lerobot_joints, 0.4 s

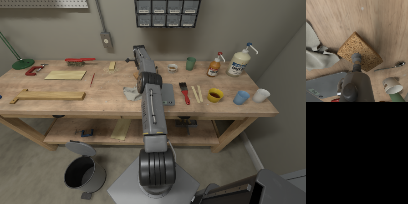R joints 45 67 21 33 -17 75 105, 601 -430 937, 12 -4 -99, 65 -75 11, 0. Torso joints 463. Base. Camera -8 94 1516, 44 -49 -75, -74 -67 0
{"j1.pos": 45.1, "j2.pos": 67.0, "j3.pos": 20.6, "j4.pos": 32.9, "j5.pos": -17.1, "j6.pos": 74.9, "j7.pos": 104.8, "grip.pos": 0, "t1.pos": 463.2, "forward.pos": 0.0, "left.pos": 0.0, "turn_left.pos": 0.0}

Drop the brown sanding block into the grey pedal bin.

{"j1.pos": 49.5, "j2.pos": 54.6, "j3.pos": 25.8, "j4.pos": 51.8, "j5.pos": -13.5, "j6.pos": 64.8, "j7.pos": 113.5, "grip.pos": 0, "t1.pos": 463.1, "forward.pos": 0.1, "left.pos": 0.0, "turn_left.pos": 0.0}
